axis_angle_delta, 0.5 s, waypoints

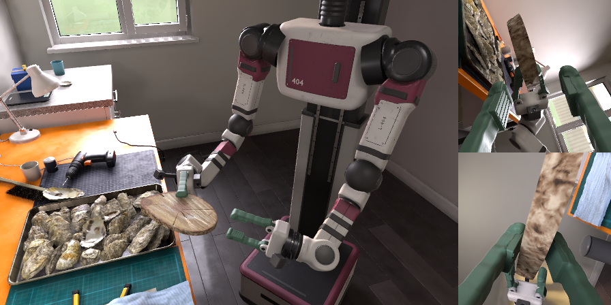R 478 -180 790, 77 62 17, 13 11 -99, 19. L 475 -9 791, 32 -93 17, -7 16 99, 50. Camera 935 319 1337, -68 -51 -52, -60 80 -1

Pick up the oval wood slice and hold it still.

right position: 0.2 0.4 0.4; rotation: 0.49 -0.69 0.54 0.9; gripper: 0.0
left position: 0.1 -0.2 0.1; rotation: -0.74 0.30 -0.60 0.6
